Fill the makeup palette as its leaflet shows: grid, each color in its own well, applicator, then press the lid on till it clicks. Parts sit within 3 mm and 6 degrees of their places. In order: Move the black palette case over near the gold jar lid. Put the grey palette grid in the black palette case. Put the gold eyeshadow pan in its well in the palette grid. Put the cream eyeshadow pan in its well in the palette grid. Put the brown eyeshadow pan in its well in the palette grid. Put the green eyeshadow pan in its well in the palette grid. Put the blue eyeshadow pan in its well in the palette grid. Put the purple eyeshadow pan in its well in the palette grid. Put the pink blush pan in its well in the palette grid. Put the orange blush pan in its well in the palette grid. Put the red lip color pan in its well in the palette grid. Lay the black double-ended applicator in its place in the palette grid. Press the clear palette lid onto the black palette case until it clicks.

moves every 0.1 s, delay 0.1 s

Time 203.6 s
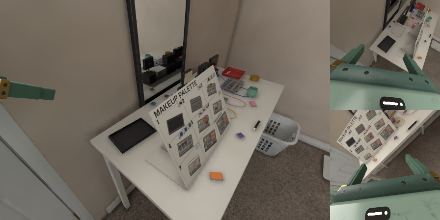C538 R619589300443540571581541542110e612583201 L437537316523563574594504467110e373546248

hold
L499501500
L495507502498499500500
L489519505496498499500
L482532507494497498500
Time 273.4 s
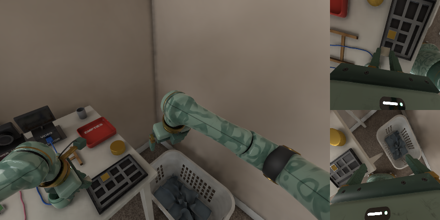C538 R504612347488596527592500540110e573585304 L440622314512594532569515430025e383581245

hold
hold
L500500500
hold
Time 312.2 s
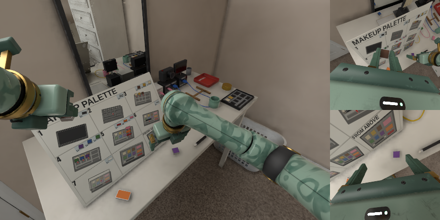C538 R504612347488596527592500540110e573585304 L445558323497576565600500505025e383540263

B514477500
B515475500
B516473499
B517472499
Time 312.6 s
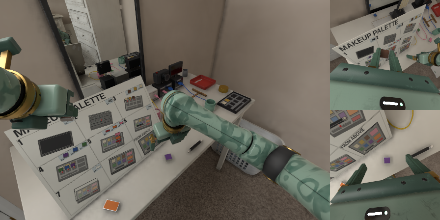C538 R504612347488596527592500540110e573585304 L445558323497576565600500505025e383540263

B519470500
B520468500
B520467500
B521466500
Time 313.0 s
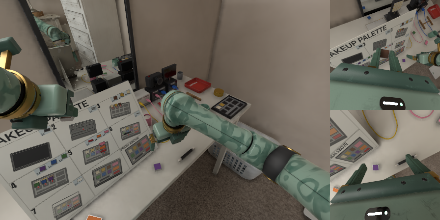C538 R504612347488596527592500540110e573585304 L445558323497576565600500505025e383540263

B522465500
B522463500
B523462499
B524462499
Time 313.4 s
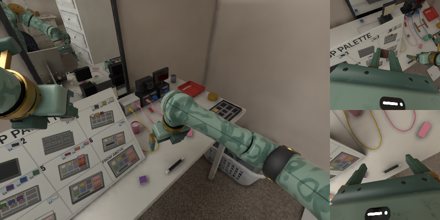C538 R504612347488596527592500540110e573585304 L445558323497576565600500505025e383540263

B525460500
B524460500
B525459500
B525459500
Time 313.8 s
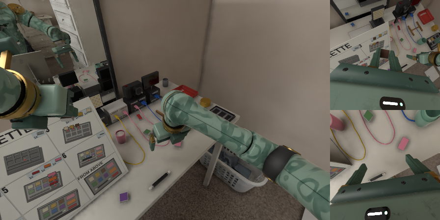C538 R504612347488596527592500540110e573585304 L445558323497576565600500505025e383540263

B525458500
B526458499
B526459499
B525459500
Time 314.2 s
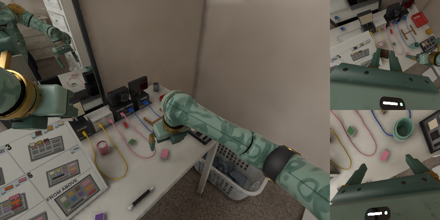C538 R504612347488596527592500540110e573585304 L445558323497576565600500505025e382540263

B525458500
B525459500
B525460499
B524461499
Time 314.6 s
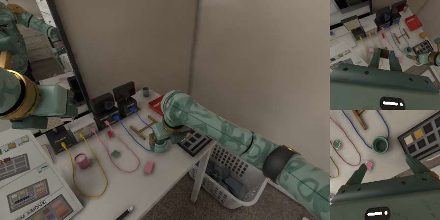C538 R504612347488596527592500540110e573585304 L445558323497576565600500505025e382540263

B524461500
B523462500
B522463500
B522464500
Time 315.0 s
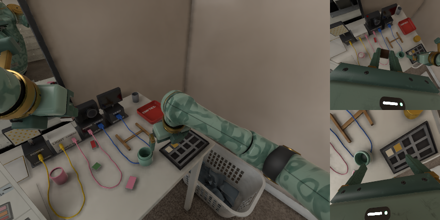C538 R504612347488596527592500540110e573585304 L445558323497576565600500505025e382540263

B521466500
B520467499
B519469499
B519470500
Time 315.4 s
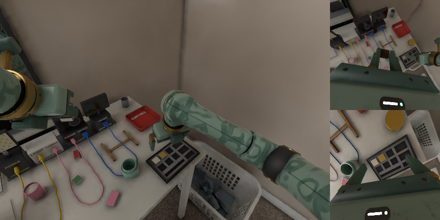C538 R504612347488596527592500540110e573585304 L445558323497576565600500505025e383540263

B518471500
B516473500
B515476500
B514478500
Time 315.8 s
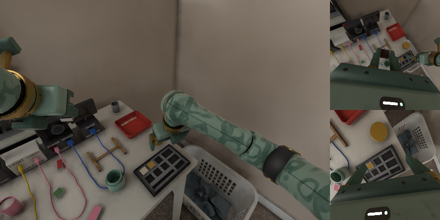C538 R504612347488596527592500540110e573585304 L445558323497576565600500505025e382540263

B513479500
B511481500
B510484500
B509486500
